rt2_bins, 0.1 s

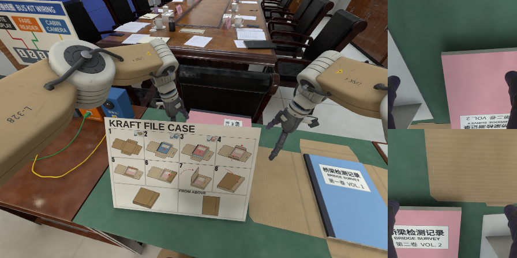R 545 -171 99, 0 19 -98, -100 1 0, 126, tips 0 -75 146, 0 73 147. L 539 166 94, 0 -23 -97, 100 -1 0, 126, tips 0 74 147, 0 -74 147. Base. Head 13 46. Camera 102 22 565, 68 15 -72, 22 -98 0

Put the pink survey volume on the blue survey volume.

0 128 128 128 128 128 128 0 128 128 128 128 128 128 128 128 128 128 128 128 0 128 128 128 128 128 128 128 136 128 128 128
